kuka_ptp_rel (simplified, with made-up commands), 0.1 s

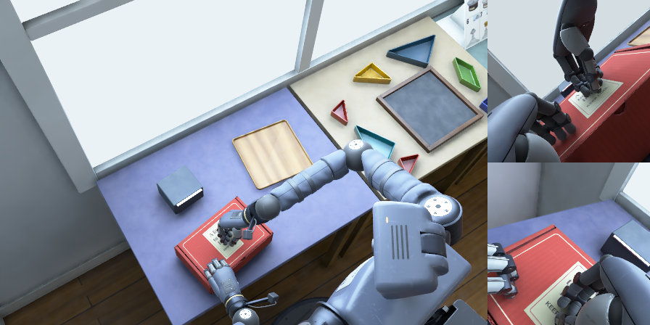R joints 64 17 -92 96 42 -53 72, 474 102 103, -21 26 -94, 91 40 -9, 4, tips 15 37 124, 21 57 125, 4 55 125, -12 54 120, -27 59 109. L joints 28 64 -85 127 -39 -52 97, 416 182 83, 46 -12 -88, -84 26 -47, 38, tips 15 -21 124, 21 -73 125, 4 -74 126, -12 -73 121, -27 -76 109. Torso joints 736. Base. Camera 63 472 1603, 34 -35 -87, -68 -74 3

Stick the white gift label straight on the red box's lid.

R: PTP_REL {A1 0.66, A2 -0.55, A3 0.18, A4 -2.35, A5 1.96, A6 1.01, A7 -2.03}
R: GRIP(5.2)
L: PTP_REL {A1 0.04, A2 0.00, A3 0.00, A4 0.04, A5 0.07, A6 -0.02, A7 -0.06}
